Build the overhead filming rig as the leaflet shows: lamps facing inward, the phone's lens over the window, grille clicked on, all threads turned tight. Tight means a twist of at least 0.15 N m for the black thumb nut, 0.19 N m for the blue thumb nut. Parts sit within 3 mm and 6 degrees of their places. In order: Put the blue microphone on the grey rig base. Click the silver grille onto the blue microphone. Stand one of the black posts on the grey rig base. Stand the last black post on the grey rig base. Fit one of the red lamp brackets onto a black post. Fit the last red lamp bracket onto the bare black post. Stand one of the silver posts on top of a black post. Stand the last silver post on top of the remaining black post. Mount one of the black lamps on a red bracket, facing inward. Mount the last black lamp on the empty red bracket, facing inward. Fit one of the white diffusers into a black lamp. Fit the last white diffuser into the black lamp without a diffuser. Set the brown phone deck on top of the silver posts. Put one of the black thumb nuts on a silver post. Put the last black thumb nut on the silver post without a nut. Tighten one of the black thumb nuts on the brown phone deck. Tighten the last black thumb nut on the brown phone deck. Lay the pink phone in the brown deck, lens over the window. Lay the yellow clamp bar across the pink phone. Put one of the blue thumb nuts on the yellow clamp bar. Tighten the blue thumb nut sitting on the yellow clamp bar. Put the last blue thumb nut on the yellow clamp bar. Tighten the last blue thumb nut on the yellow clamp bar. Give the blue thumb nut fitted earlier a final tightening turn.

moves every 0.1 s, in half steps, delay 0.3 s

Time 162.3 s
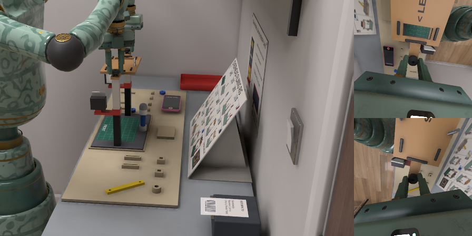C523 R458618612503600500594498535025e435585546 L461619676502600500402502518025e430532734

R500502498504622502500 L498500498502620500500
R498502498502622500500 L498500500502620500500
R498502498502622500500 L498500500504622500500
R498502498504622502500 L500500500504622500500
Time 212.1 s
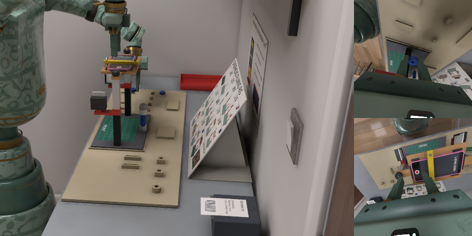C523 R456606622500600501503499600050e427531561 L465658687501592460600501504024e418600763

R476512391498496500500 L498394500
R477516393498496502500 L500392500
R477520395498496502500 L500394494500496502500
R477524401498496500500 L495400486504488502500
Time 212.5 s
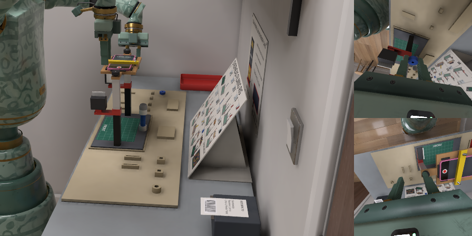C523 R452606599501600501500499600050e417534540 L466636687501592460600501504024e420589765

R482522421500496500500 L488422471508470506500
R487516447 L484446455512452507500
R493510472498498502500 L481468445512442507500
L479480441512436507500
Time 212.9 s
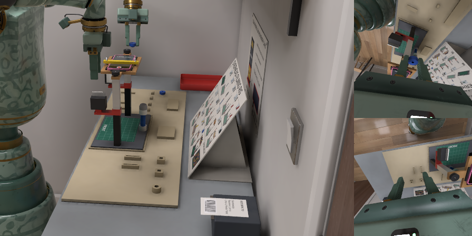C523 R447611578501600502497498600050e404543523 L465614685503592462599501511024e422579765

L477486439510434505500
L477488439508432502500
L477490439506432498500
L477492441506432496500
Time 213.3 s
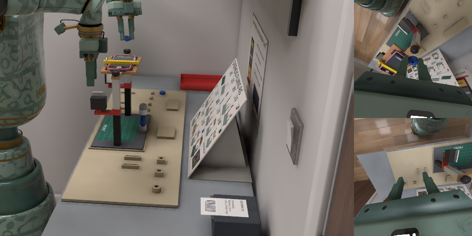C523 R446613573500600501496499600050e399548518 L461608673512596475585503552024e430569757

L477494441504432494500
L477498439502432492500
L477500439499432488500
L477502441497432486500
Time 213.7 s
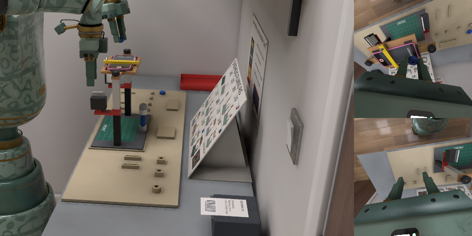C523 R446613573500600501496499600050e399547518 L456606660523597489550498587024e438555741

L475504441495434484500
L477508445493438482500
L482516457493454486500
L489520473496470490500
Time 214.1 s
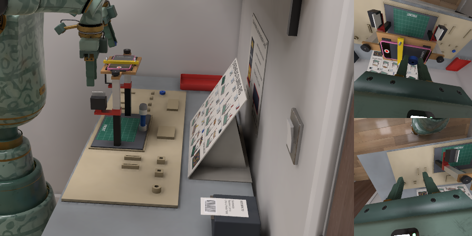C523 R446613573500600501496499600050e399547518 L452607648534594504501495600024e440539719

L495514488
L498504498498496498500
hold
hold
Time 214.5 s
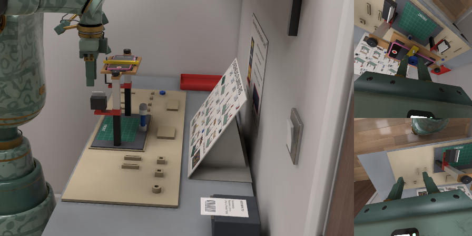C523 R446613573500600501496499600050e399547518 L449610640541591513471500596024e436530699

L498506500e506508502
L496512500500500502500e508512500
L498510500e506508500
L498508500e504506500
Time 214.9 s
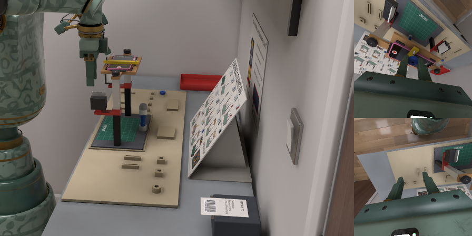C523 R446613573500600501496499600050e399547518 L449611639541591512470501596024e436530698

L498506500
L500508500
L500510500
L500512500
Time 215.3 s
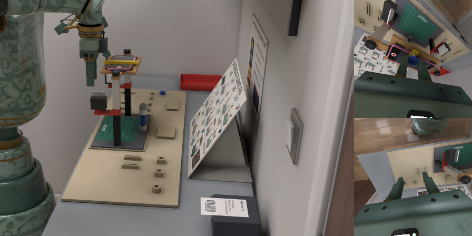C523 R446613573500600501496499600050e399548518 L448613639540591512470500596024e437532698

hold
L498502500
hold
hold
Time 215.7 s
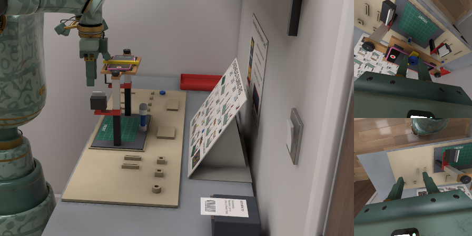C523 R446613573500600501496499600050e399548518 L448615639540591512470500596024e438533697

L498500500500500500520
hold
hold
hold
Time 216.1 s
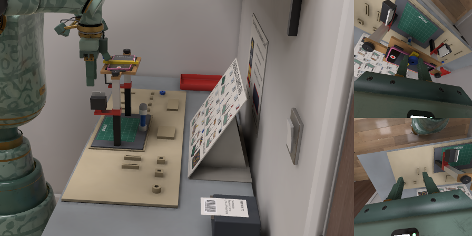C523 R446613573500600501496499600050e399548518 L448615639540591512470500596024e438534697

L500498502498496502500
L500500500490484506500
L500500500483470513500
L498500502481462517500
